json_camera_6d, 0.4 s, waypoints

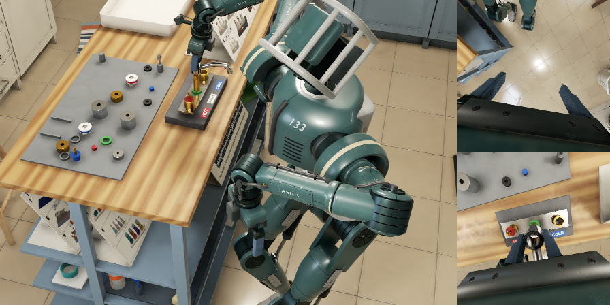R -106 -290 2144, -16 66 73, 29 -68 68, 35. L 41 187 1543, 0 70 71, 41 65 -64, 110. Base. Camera 1485, 0 -70 -71
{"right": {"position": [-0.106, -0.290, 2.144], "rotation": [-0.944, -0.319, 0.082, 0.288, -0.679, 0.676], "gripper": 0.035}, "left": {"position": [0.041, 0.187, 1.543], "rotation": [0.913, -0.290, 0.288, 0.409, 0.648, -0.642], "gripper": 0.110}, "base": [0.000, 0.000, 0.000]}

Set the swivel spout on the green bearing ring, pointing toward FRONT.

{"right": {"position": [-0.107, -0.269, 2.161], "rotation": [-0.947, -0.309, 0.087, 0.284, -0.682, 0.674], "gripper": 0.027}, "left": {"position": [0.041, 0.187, 1.543], "rotation": [0.913, -0.290, 0.288, 0.409, 0.649, -0.642], "gripper": 0.110}, "base": [0.000, 0.000, 0.000]}
